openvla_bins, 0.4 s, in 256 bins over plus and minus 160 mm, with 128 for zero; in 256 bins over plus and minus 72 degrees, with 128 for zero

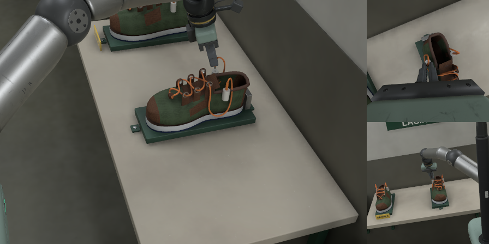R 77 -159 1315, 24 71 67, 5 68 -74, 5. Camera 932, 5 -73 -68

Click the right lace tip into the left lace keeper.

127 130 130 128 128 128 0
